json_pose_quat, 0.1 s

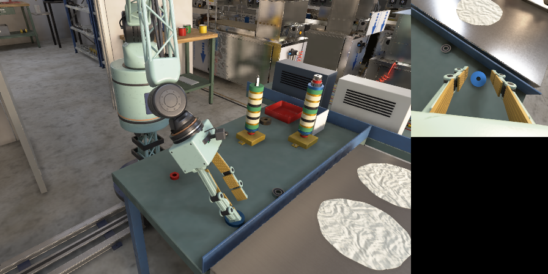R 911 -239 64, 50 28 -82, 48 -88 0, 73. Camera 1252 -669 609, -63 58 -52, 67 74 2
{"arm": {"position": [0.911, -0.239, 0.064], "rotation": [0.075, -0.923, -0.238, -0.292], "gripper": 0.073}}

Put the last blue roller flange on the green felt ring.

{"arm": {"position": [0.911, -0.240, 0.050], "rotation": [0.073, -0.923, -0.238, -0.292]}}
